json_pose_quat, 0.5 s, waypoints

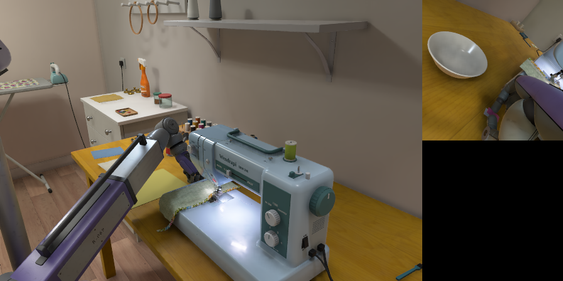R 405 502 -1, 0 0 -100, 83 -56 0, 0, tips 17 37 104, 20 56 103, 7 32 77, -8 29 69, -16 31 60. Camera 467 -530 579, -1 93 -37, 100 0 -2
{"arm": {"position": [0.405, 0.502, -0.001], "rotation": [0.000, -0.882, -0.471, 0.002], "gripper": 0.000, "thumb": [0.017, 0.037, 0.104], "index": [0.020, 0.056, 0.103], "middle": [0.007, 0.032, 0.077], "ring": [-0.008, 0.029, 0.069], "little": [-0.016, 0.031, 0.060]}}

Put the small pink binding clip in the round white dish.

{"arm": {"position": [0.405, 0.501, 0.020], "thumb": [0.018, 0.040, 0.102], "index": [0.020, 0.053, 0.101], "middle": [0.007, 0.032, 0.073], "ring": [-0.008, 0.029, 0.065]}}
